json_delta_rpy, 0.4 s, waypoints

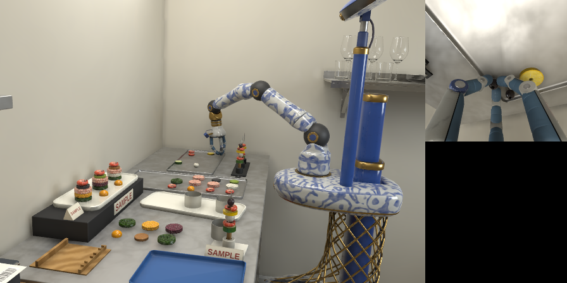R 533 -301 27, -16 -3 -99, 47 -88 -5, 12, tips 0 -15 146, 8 5 146, -15 9 146. Base. Camera 233 1734 498, 16 -97 -20, -98 -17 4

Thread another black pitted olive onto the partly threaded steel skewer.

{"arm": {"position": {"x": -21.4, "y": 38.5, "z": 67.9}, "rotation": {"roll": -0.1, "pitch": -0.1, "yaw": 0.0}, "grip": 0.00, "thumb": {"thumb_x": 0.0, "thumb_y": 4.7, "thumb_z": -2.5}, "index": {"index_x": -4.2, "index_y": -2.6, "index_z": -2.6}, "middle": {"middle_x": 6.5, "middle_y": -4.5, "middle_z": -3.2}}, "base": {"forward": 0.0, "left": -0.5, "turn_left": 0.0}}
